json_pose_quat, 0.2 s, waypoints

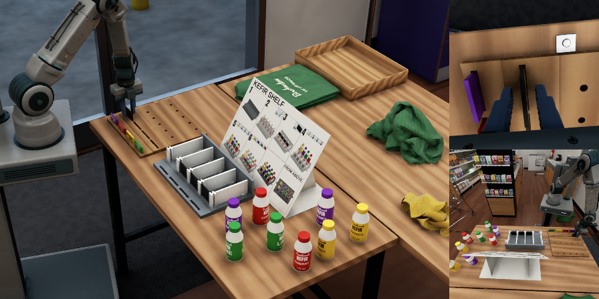R 382 266 25, 0 0 -100, 96 29 0, 26. Base. Camera 174 -2008 1438, 20 79 -58, 97 -25 0
{"arm": {"position": [0.382, 0.266, 0.025], "rotation": [0.001, -0.596, -0.803, 0.002], "gripper": 0.026}, "base": [0.000, 0.000, 0.000]}

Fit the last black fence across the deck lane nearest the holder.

{"arm": {"position": [0.382, 0.265, 0.025], "rotation": [-0.001, -0.596, -0.803, 0.000]}}
